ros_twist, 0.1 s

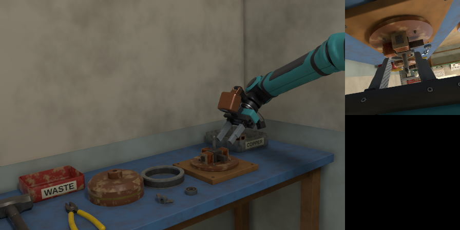R 648 337 95, -38 67 -64, -87 -49 0, 46. Base. Camera -499 626 405, 98 -10 -19, -11 -99 -4

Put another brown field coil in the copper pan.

twist: {linear: {x: -0.013, y: 0.025, z: -0.072}, angular: {x: 0.00, y: 0.00, z: 0.00}}
gripper: {position: 0.046}
cmd_vel: {linear: {x: 0.000, y: 0.000}, angular: {z: 0.00}}
